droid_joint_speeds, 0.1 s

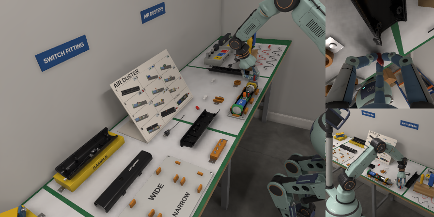R joints 8 35 93 -22 59 141, 435 -149 822, -30 -30 -91, -64 -64 42, 12, tips 0 -14 146, 12 7 146, -12 7 146. Torso joints 202. Base. Camera -168 1039 1498, 65 -52 -55, -68 -73 -12

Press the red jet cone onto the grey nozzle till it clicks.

[0.00, -0.08, 0.00, 0.02, 0.07, -0.03, 1.00, 0.000, 0.025, -0.017, -0.026, -0.016, -0.026, 0.027, -0.016, -0.027, 0.000, 0.000, 0.000, 0.00]
